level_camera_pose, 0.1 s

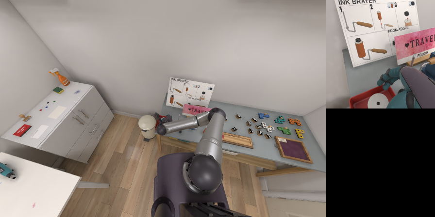R 7 845 494, -35 80 48, 82 1 57, 63, tips 15 7 124, 24 86 126, 6 86 126, -10 40 62, -21 39 56. Camera 959, 0 81 58, 100 0 0
R502711373465580548582501557063t500500500i500500500m500500500r500500500l500500500

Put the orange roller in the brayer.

R507700372466580549583501556063t500501500r500500502l500500504
